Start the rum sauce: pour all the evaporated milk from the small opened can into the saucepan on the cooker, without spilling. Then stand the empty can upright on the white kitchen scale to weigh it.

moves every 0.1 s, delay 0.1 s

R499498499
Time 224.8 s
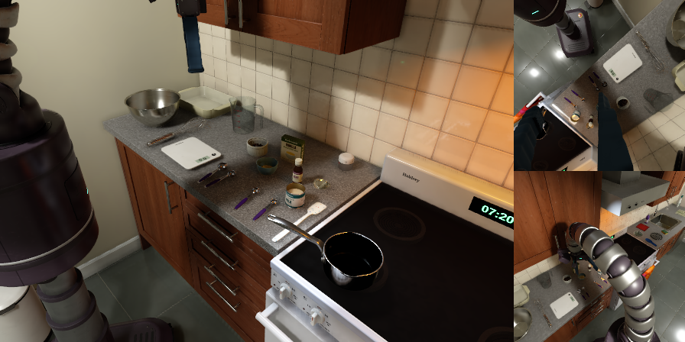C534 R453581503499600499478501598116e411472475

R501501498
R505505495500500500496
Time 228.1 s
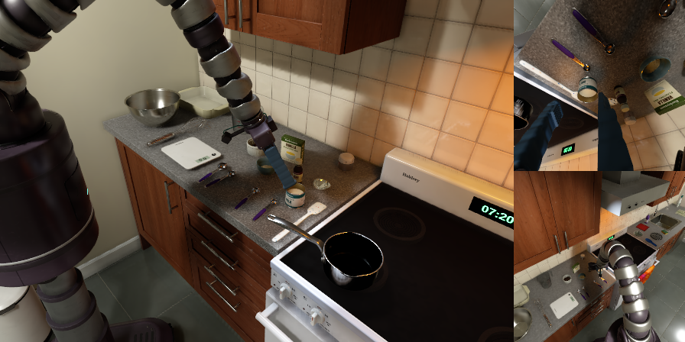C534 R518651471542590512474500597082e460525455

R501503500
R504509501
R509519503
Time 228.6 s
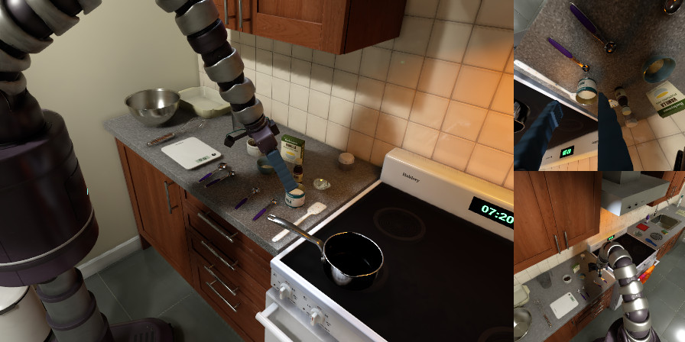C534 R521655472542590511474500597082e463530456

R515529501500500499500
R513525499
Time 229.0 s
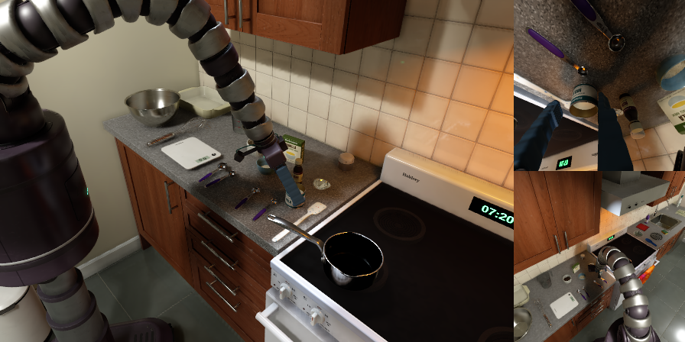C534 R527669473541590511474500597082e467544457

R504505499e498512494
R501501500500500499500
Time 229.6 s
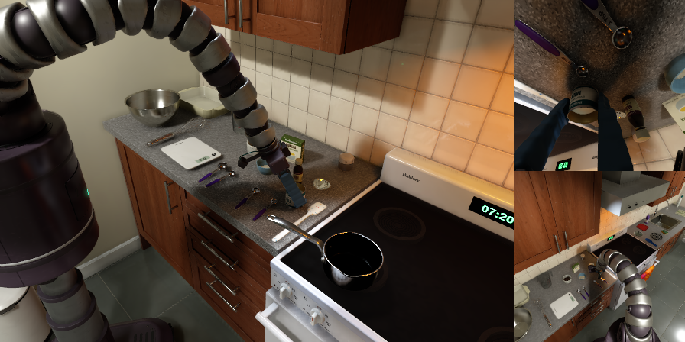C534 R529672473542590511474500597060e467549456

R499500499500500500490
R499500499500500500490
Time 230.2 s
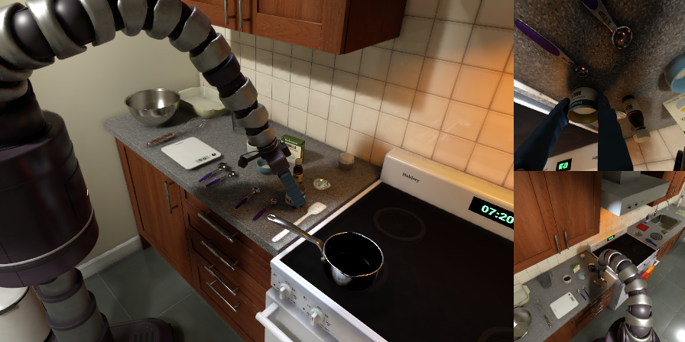C534 R529672473542590511475500597059e467549456

R499498499
R499495499e496500496
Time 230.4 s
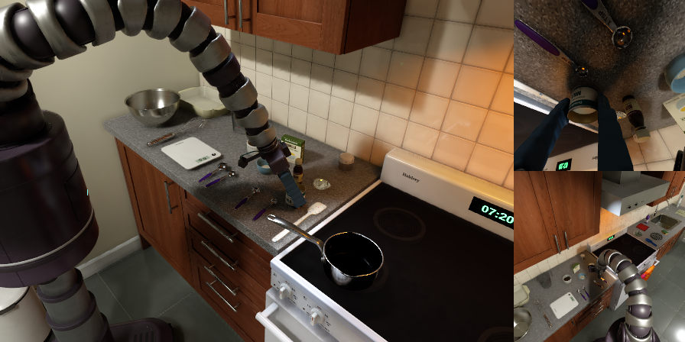C534 R529672473542590511475500597059e467549456

R499487499
R500480497
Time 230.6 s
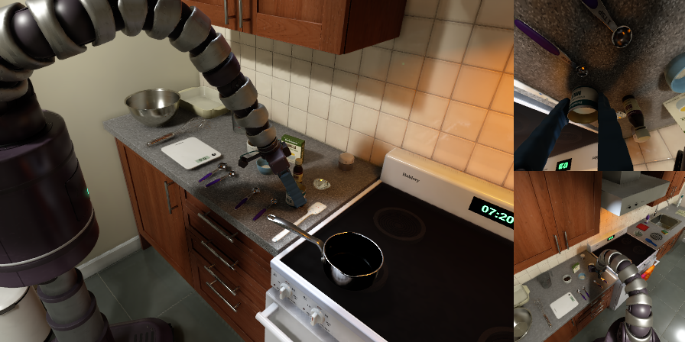C534 R529671473542590510475501597059e466549455

R504473489501502500500
R510467481501506500500
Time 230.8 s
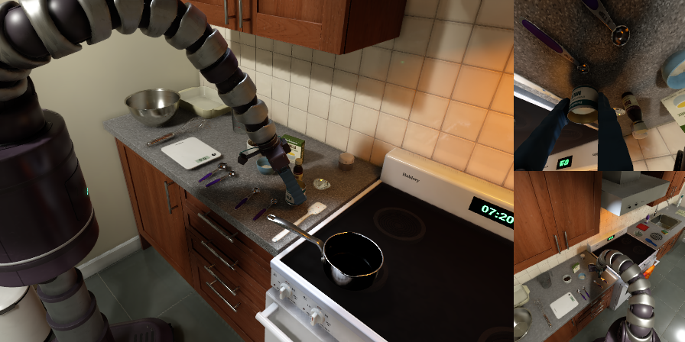C534 R529668472542590510475501597059e465547455

R514473474501511500500
R516483469500516500500
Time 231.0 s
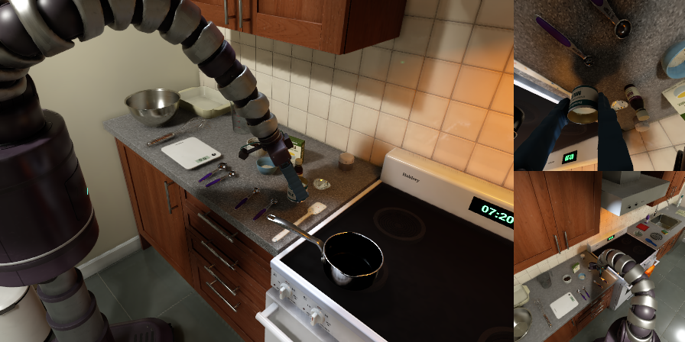C534 R531662469543590509479500598059e463542452

R514491469500518500500
R513491469499518499500
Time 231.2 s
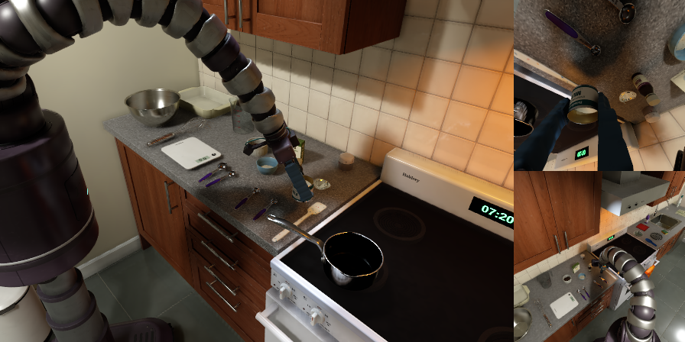C534 R535658462543590505490499599059e466539450

R514489468499518499500
R514488469500518500500
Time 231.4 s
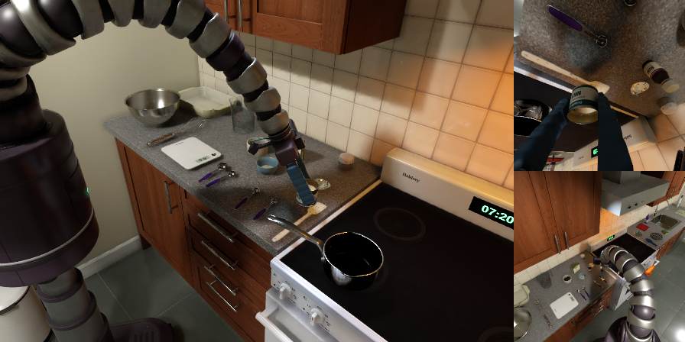C534 R538657455543590499504500600059e467539448

R513486470500518500500
R514483471499518499500
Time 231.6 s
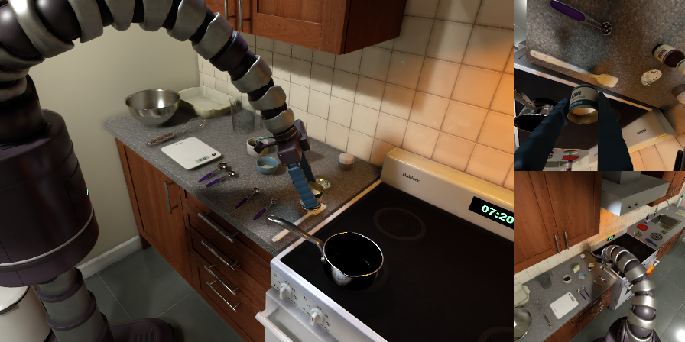C534 R541655449542590493517500599059e469539445

R512484471499519499500
R513484472500518499500
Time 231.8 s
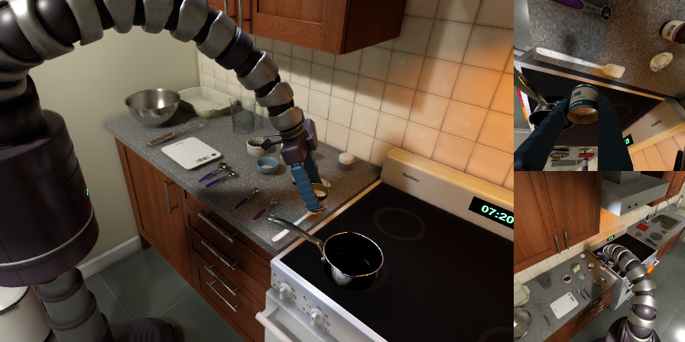C534 R545652443541590487530500595059e471539443

R513486472500518500500
R512489472499518500500
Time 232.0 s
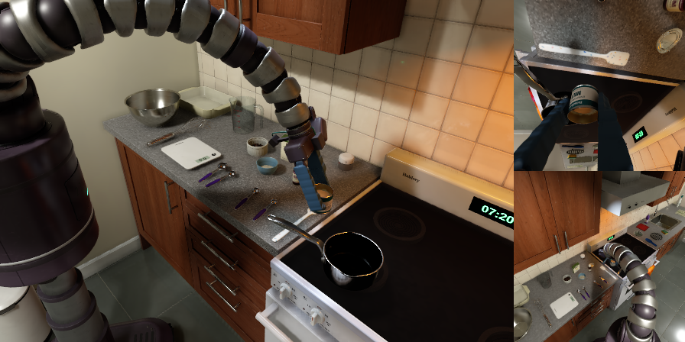C534 R548649437539590481544499590059e473538441

R513490470499518499500
R514491470500518499500
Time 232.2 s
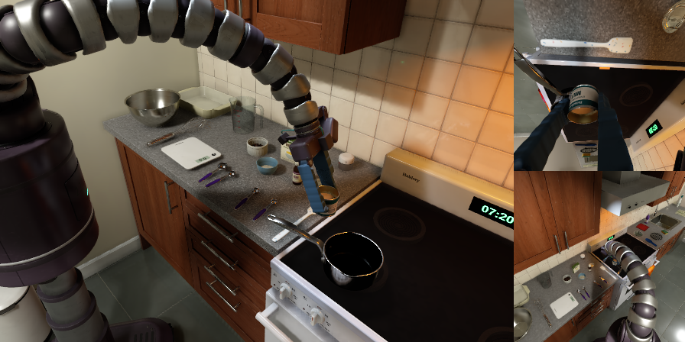C534 R551647431535590476556500583059e476540438

R513496471501517500500
R513498473503516500500
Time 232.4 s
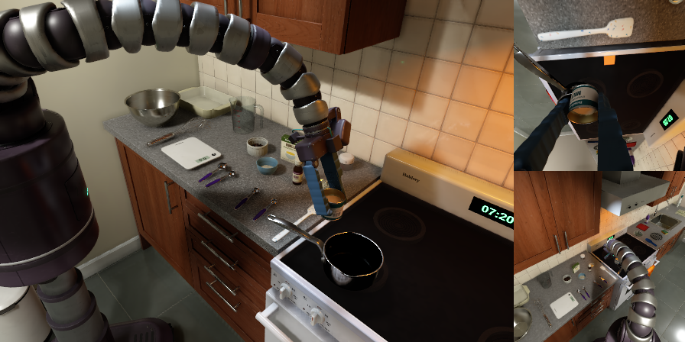C534 R554645424532590472567500575059e479543435

R511501476506514499500
R511502478509511499500
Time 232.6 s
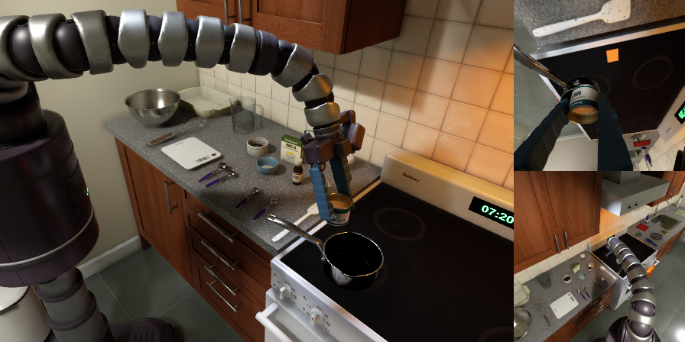C534 R557645418527591470575499566059e482548431

R509503480509508499500
R508503483507505499500
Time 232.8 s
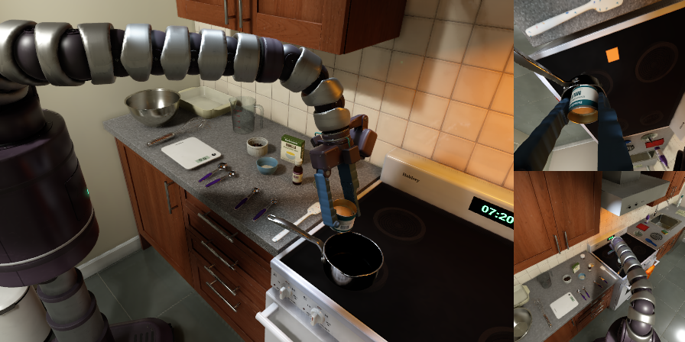C534 R560646413525593474581495558059e485552426

R505503488504502500500
R504502493e504510499
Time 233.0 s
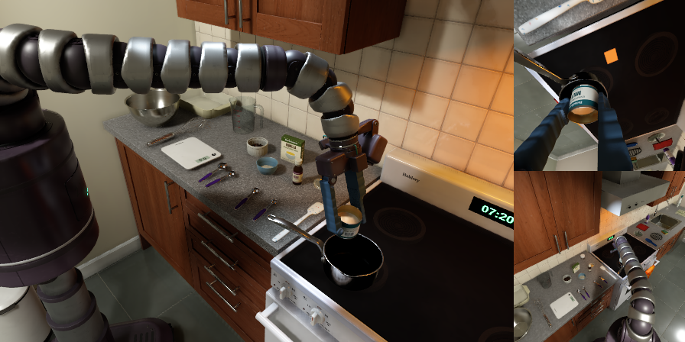C534 R562647409524595479584491554059e486557421

R501499496e502500501
R499496500499500499500
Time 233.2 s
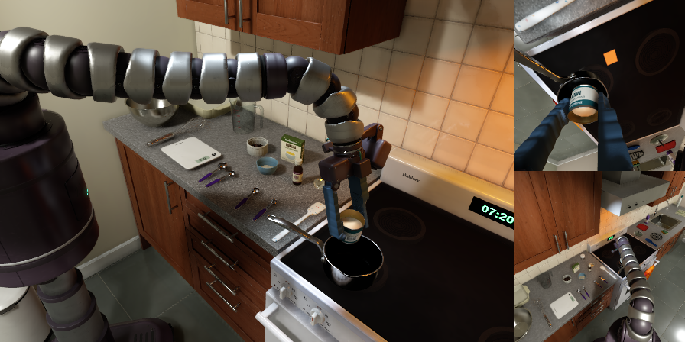C534 R563649407524595480584490554059e487559420

R498497501
hold
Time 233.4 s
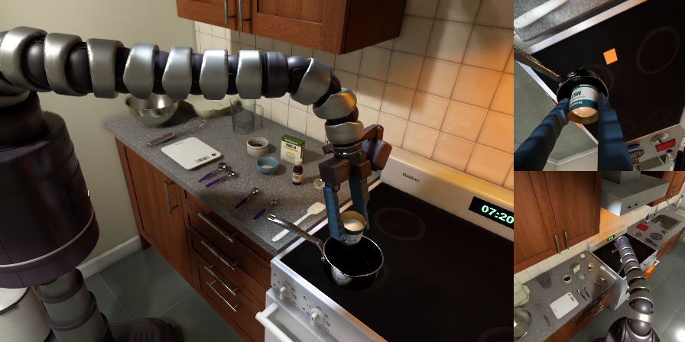C534 R563649407525595480584490554059e487558420

hold
hold
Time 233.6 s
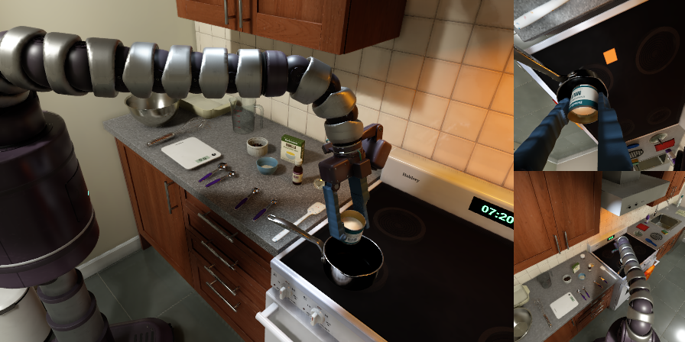C534 R563648407525595479584490554059e487558420

hold
hold
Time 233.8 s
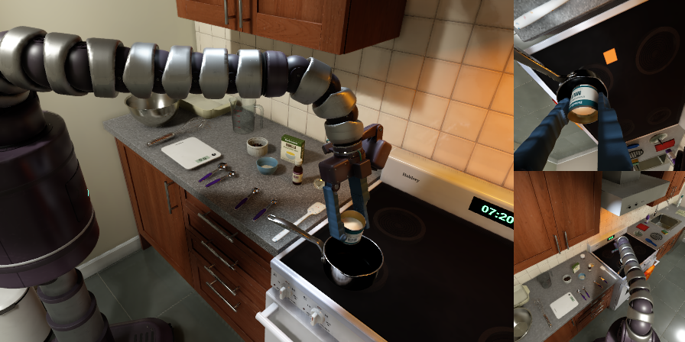C534 R563648407525595479584490554059e487558420

hold
hold
